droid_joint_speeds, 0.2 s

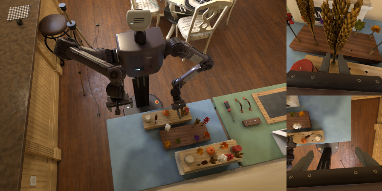R joints 160 35 -131 115 -75 51 156, 403 -185 576, 0 0 -100, 0 -100 0, 110. L joints 18 58 -100 106 62 -38 -124, 376 262 118, 82 8 -57, 10 -99 0, 20. Torso joints 908. Base. Camera 816 -113 1486, -45 7 -89, 19 98 -3

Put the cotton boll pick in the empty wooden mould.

[0.00, 0.00, 0.00, 0.00, 0.00, 0.00, 0.00, 0.00, -0.03, 0.03, -0.02, 0.08, 0.09, 0.01, -0.08, 0.82, 0.000, 0.000, 0.000, 0.00]
